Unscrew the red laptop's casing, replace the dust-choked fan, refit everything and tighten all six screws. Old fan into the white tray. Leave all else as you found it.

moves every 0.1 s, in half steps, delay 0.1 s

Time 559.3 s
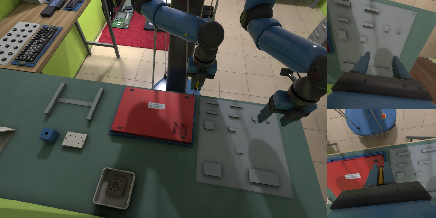C559 R537634354500600500600500509018e486583416 L595626313500600500599499485063e583583391

R499500502500392500500
R500500500500390500500
R500500500500390500500
R500498500500392500500
R500500500500392500500
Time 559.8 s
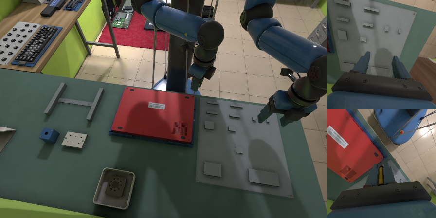C559 R537634354500600500542500591018e486583416 L595626313500600500599499485063e583583391

R500500500500390500500
R500500500500390500500
R500498500500390500500
R499498502500390500500
R499500502500392500500
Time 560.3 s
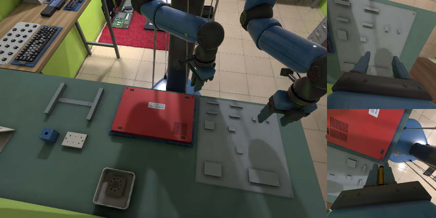C559 R537634354500600500443500582018e486583416 L595626313500600500599499485063e583583391

R500500500500392500500
R500500500498390499500
R500500500498390499500
R499500502500390500500
R500500500500398500500
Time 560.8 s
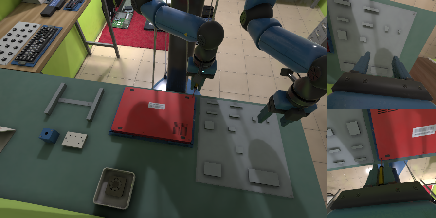C559 R537634354500600499400500492018e486584416 L595626313500600500599499485063e583583391

R500504500500438500500
R500506500500488500500
R500504500500544500500
R500504500500588500500
R500504500500606500500
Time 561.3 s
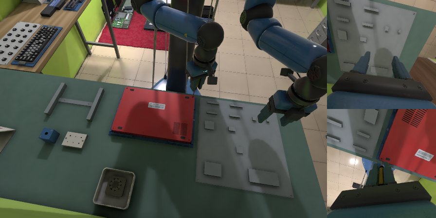C559 R537635354500600500403500477018e486583416 L595626313500600500599499485063e583582391

R499504502500610500500
R499504502500612500500
R500504500500612500500
R500504500500612500500
R502504501500610500500
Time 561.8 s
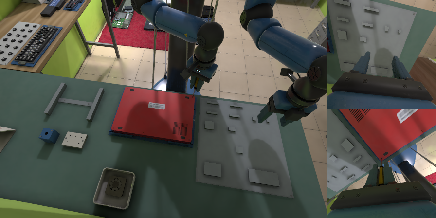C559 R537635354500600500431500572018e486583416 L595626313500600500599499485063e583583391

R502504501501610498500
R500504500501612498500
R499504502500612500500
R499504502500612500500
R499504502500612500500
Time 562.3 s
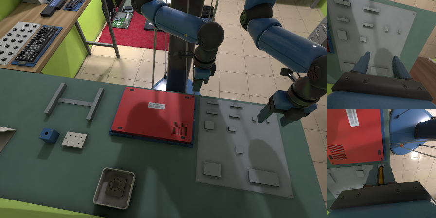C559 R537635354500600499517501598018e486583416 L595626313500600500599499485063e583583391

R499504502501612498500
R499504502501612498500
R499504502501612498500
R499504502500610500500
R499504502500610500500
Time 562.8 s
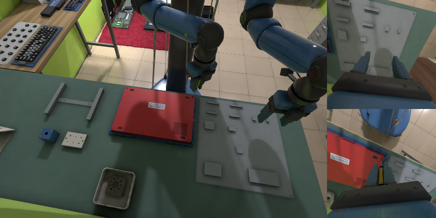C559 R537635354500600499597500524018e486583416 L595626313500600500599499485063e583583391

R500504500501612498500
R500504500501612498500
R499504502501612498500
R501504503501612498500
R501504503501612498500
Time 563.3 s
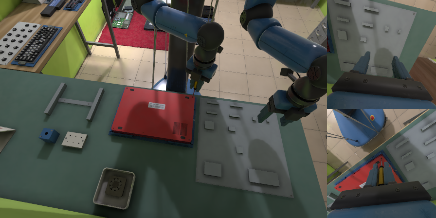C559 R537635354500600499570500429018e486583416 L595626313500600500599499485063e583583391

R501504503500612500500
R499504502500612500500
R499504502501610498500
R499504502501610498500
R502504501500604500500
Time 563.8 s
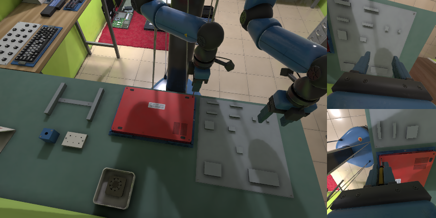C559 R537635354500600499474499403018e486583416 L595626313500600500599499485063e583583391

R502504501500566500500
hold
R499504502501506498500
hold
hold
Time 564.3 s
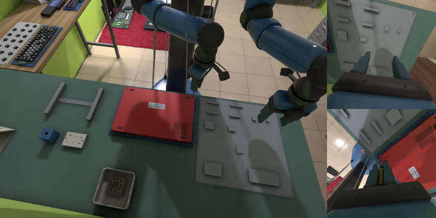C559 R537635354500600500439499421018e486583416 L595626313500600500599499485063e583583391

hold
R502498501
R502494501500492500500
R500494500500454500500
R499498502500414500500
R499500502500396500500
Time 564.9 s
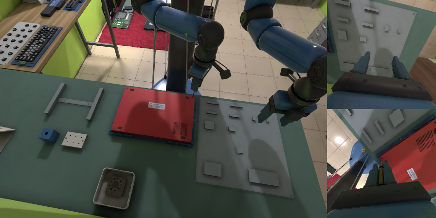C559 R537634354500600500460500409018e486584416 L595626313500600500599500485063e583583391

R500500500500392500500
R500500500500390500500
R500498500500390500500
R500498500500392500500
R500500500500392500500
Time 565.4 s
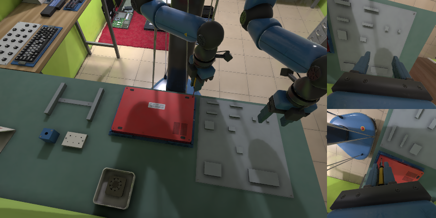C559 R537634354500600500558500419018e486584416 L595626313500600500599499485063e583583391

R500500500500390500500
R500500500500390500500
R500500500500390500500
R500498500499392502500
R500498500499392502500
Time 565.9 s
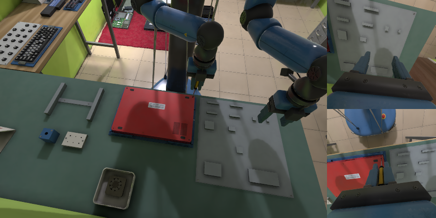C559 R537634354500600500600500499018e486584416 L595626313500600500599499485063e583583391

R500500500500390500500
R500500500502390501500
R500500500502392501500
R500500500500392500500
R499500502500390500500
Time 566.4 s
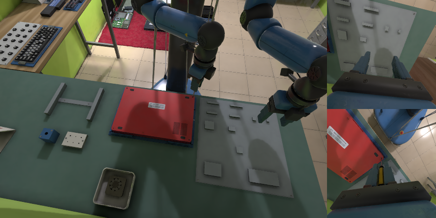C559 R537634354500600500551500586018e487583415 L595626313500600500599499485063e583583391

R501498503500390500500
R500498500500390500500
R500500500500392500500
R500500500500392500500
R500500500500390500500
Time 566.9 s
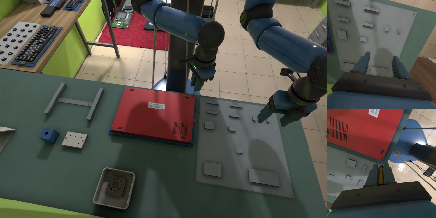C559 R537634354500600500443500582018e487583416 L595626313500600500599499485063e583583391

R500500500500390500500
R499500502500392500500
R499500502500392500500
R500500500500390500500
R500500500500398500500
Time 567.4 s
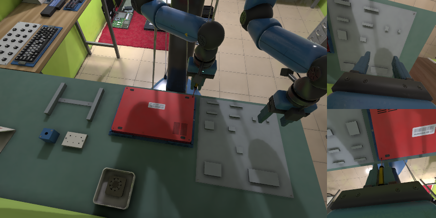C559 R537634355500600500400500503018e486583416 L595626313500600500599499485063e583583391

R500504500501438498500
R500506500501486498500
R500504500500542500500
R499504502500588500500
R499504502500608500500
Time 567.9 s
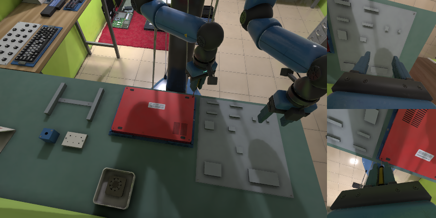C559 R537635354500600500405500468018e486583416 L595626313500600500599499485063e583582391

R499504502500612500500
R500504500502610501500
R500504500502610501500
R499504502500612500500
R499504502500612500500
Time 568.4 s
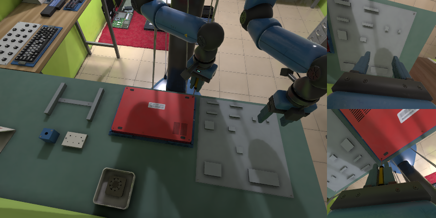C559 R537635354500600500423500564018e487583415 L595626313500600500599499485063e583583391

R501504503501612498500
R501504503501612498500
R500504500500612500500
R500504500502612501500
R500504500501610498500
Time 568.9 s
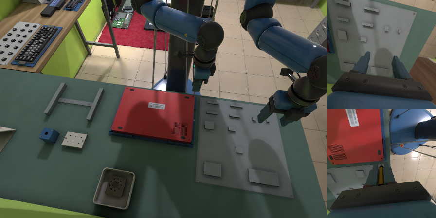C559 R537635354500600499518501598018e486583416 L595626313500600500599499485063e583583391

R499504502501610498500
R499504502500612500500
R501504503500612500500
R501504503501612498500
R499504502501612498500
